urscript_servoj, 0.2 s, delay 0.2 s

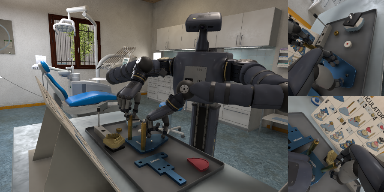R joints 77 30 -72 110 48 -92 67, 547 -61 115, 0 0 -100, 100 8 0, 10, tips 16 31 123, 15 66 126, 7 44 72, -10 42 63, -22 41 56. L joints 77 36 -87 113 67 -55 20, 468 9 33, 0 0 -100, -49 87 0, 40, tips 15 -20 125, 23 -74 125, 6 -74 125, -9 -40 66, -22 -39 59. Torso joints 654. Camera 1031 389 330, -76 -61 -20, -63 77 3
servoj([1.3385, 0.5210, -1.2503, 1.9142, 0.8353, -1.5997, 1.1754]) # right
rq_move(230) # right
set_thumb([0.016, 0.031, 0.123]) # right
set_index([0.015, 0.066, 0.126]) # right
set_middle([0.007, 0.044, 0.072]) # right
set_ring([-0.010, 0.042, 0.063]) # right
set_little([-0.022, 0.041, 0.056]) # right
servoj([1.3425, 0.6308, -1.5199, 1.9764, 1.1607, -0.9536, 0.3473]) # left
rq_move(150) # left
set_thumb([0.015, -0.020, 0.125]) # left
set_index([0.023, -0.074, 0.125]) # left
set_middle([0.006, -0.074, 0.125]) # left
set_ring([-0.009, -0.040, 0.066]) # left
set_little([-0.022, -0.039, 0.059]) # left
set_torso([0.654])

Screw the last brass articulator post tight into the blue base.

servoj([1.3392, 0.5171, -1.2501, 1.8986, 0.8364, -1.5928, 1.1666]) # right
rq_move(224) # right
set_thumb([0.015, 0.028, 0.124]) # right
set_index([0.015, 0.066, 0.125]) # right
set_middle([0.006, 0.044, 0.074]) # right
set_ring([-0.010, 0.041, 0.065]) # right
set_little([-0.022, 0.040, 0.058]) # right
servoj([1.3204, 0.6352, -1.5298, 1.9706, 1.1383, -0.9309, 0.3461]) # left
rq_move(154) # left
set_thumb([0.016, -0.022, 0.125]) # left
set_index([0.024, -0.074, 0.125]) # left
set_middle([0.007, -0.074, 0.125]) # left
